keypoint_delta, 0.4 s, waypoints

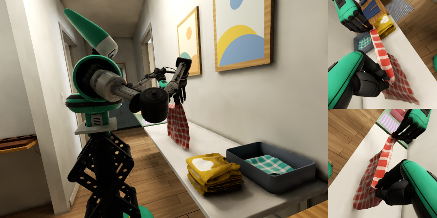R 67 112 883, 1 100 -1, -23 1 97, 0, tips 16 41 125, 22 52 126, 5 49 126, -13 47 121, -28 49 109. L -4 110 1111, 0 100 0, -36 0 93, 0, tips 15 -41 125, 21 -53 126, 5 -49 127, -13 -47 122, -28 -49 109. Base. Camera 408, -1 16 99, 100 9 0

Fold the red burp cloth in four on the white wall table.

R501440500499501500499501500t505540477i496477489m500487493r500500500 L501440500499501500499501500t506461478i498524489m500513493r500500500 B500500500
